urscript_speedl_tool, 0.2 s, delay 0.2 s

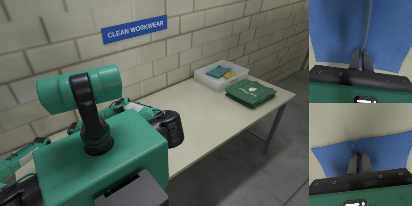R -524 1010 883, -1 100 -1, 55 0 -84, 9. L -675 1010 783, 0 100 0, 56 0 -83, 8. Base. Camera 1025, -3 58 81, 100 5 0

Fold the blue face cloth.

speedl(in_tool([-0.002, -0.003, -0.095, 0.00, 0.00, 0.00]), a=5) # right
rq_move(237) # right
speedl(in_tool([-0.001, -0.003, -0.096, -0.02, 0.01, 0.00]), a=5) # left
rq_move(242) # left
set_base([0.000, 0.000, 0.00])
